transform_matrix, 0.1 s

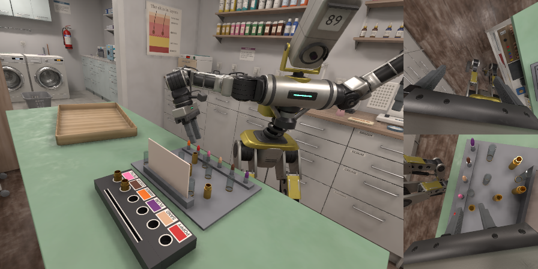R 206 -411 113, 18 38 -91, 91 -42 0, 36. L 337 222 305, 0 0 -100, 0 -100 0, 110. Base. Camera 883 -457 398, -92 9 -37, 6 99 9
right matrix: 0.381 0.907 0.178 0.206 0.823 -0.421 0.380 -0.411 0.420 0.002 -0.907 0.113; gripper: 0.036
left matrix: 1.000 0.002 0.000 0.337 0.002 -1.000 0.000 0.222 0.000 0.000 -1.000 0.305; gripper: 0.110
base: 0.000 0.000 0.000

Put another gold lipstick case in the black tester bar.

right matrix: 0.375 0.910 0.176 0.206 0.827 -0.414 0.380 -0.410 0.418 0.003 -0.908 0.089
left matrix: 1.000 0.002 0.001 0.337 0.002 -1.000 0.000 0.222 0.001 0.000 -1.000 0.305
